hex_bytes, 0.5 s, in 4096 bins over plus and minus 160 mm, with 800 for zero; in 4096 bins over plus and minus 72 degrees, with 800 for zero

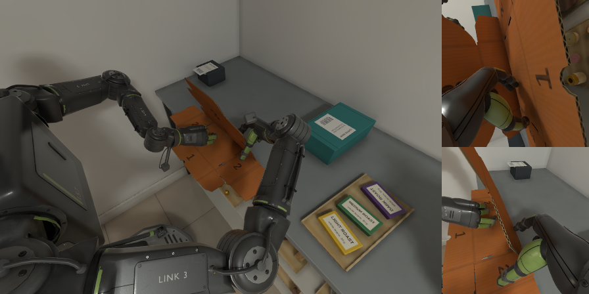R 33 509 451, -52 85 1, 1 -1 100, 96, tips 15 -12 123, 23 96 126, 6 106 126, -10 40 66, -21 39 59. L -114 586 572, 13 58 81, -98 -2 17, 63, tips 15 -8 124, 23 -86 126, 6 -85 125, -10 -40 66, -21 -39 60. Base. Camera 1428, -5 75 65, 100 7 0

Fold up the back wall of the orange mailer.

758942773725A8598F0008008008008008008008008008008008008008008008008008008008008008005BF80080080080480C7FE800800800800800800800800800800800800
